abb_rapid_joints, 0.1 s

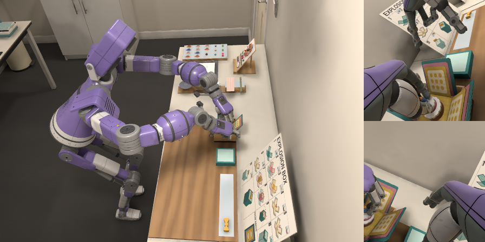R joints -38 130 67 86 87 -47 50, 659 -226 148, 2 25 -97, 100 -8 0, 96, tips 15 -12 123, 23 102 125, 6 106 126, -10 40 66. L joints 112 8 -72 59 74 -56 -4, 668 -93 97, 7 -8 -99, -62 78 -10, 8, tips 16 -42 124, 22 -65 125, 5 -65 126, -10 -40 66. Torso joints 330. Base. Camera 597 -1232 1269, -8 70 -71, 100 2 -10
T_ROB_R: MoveAbsJ [-37.6,130.1,67.4,86.0,86.7,-46.9,49.6], vmax, fine, tool0;
T_ROB_R: g_MoveTo 96.0;
T_ROB_R: Set_thumb [14.8,-12.4,122.9];
T_ROB_R: Set_index [23.4,102.1,125.5];
T_ROB_R: Set_middle [6.2,105.8,125.5];
T_ROB_R: Set_ring [-9.9,40.3,65.7];
T_ROB_L: MoveAbsJ [112.2,7.6,-71.7,58.9,74.1,-55.6,-3.9], vmax, fine, tool0;
T_ROB_L: g_MoveTo 8.1;
T_ROB_L: Set_thumb [16.1,-41.7,124.4];
T_ROB_L: Set_index [21.7,-64.9,125.0];
T_ROB_L: Set_middle [4.5,-64.8,125.6];
T_ROB_L: Set_ring [-9.8,-39.9,66.0];
Set_torso [330.1];
Set_base [0.0,0.0,0.0];

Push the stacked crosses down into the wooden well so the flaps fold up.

T_ROB_R: MoveAbsJ [-37.9,130.5,67.5,85.2,87.2,-46.8,49.0], vmax, fine, tool0;
T_ROB_R: Set_thumb [15.6,-12.8,123.2];
T_ROB_R: Set_index [23.7,106.0,123.9];
T_ROB_R: Set_middle [6.2,106.0,125.5];
T_ROB_R: Set_ring [-9.9,40.5,65.4];
T_ROB_L: MoveAbsJ [110.7,6.8,-72.4,56.9,74.4,-55.4,-5.2], vmax, fine, tool0;
T_ROB_L: g_MoveTo 8.8;
T_ROB_L: Set_thumb [16.3,-39.3,125.4];
T_ROB_L: Set_index [21.0,-64.9,125.3];
T_ROB_L: Set_middle [4.4,-63.1,126.3];
T_ROB_L: Set_ring [-9.8,-39.8,65.9];
Set_base [-0.1,0.0,0.0];
